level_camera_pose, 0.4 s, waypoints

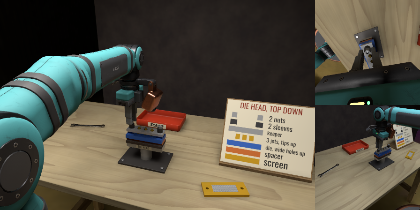R -95 358 742, 0 100 0, 40 0 92, 22. Base. Camera 519, 0 38 93, 100 0 0
R476590435500600500540500592022 B500500500

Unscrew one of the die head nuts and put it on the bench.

R476590435500600500594500533022
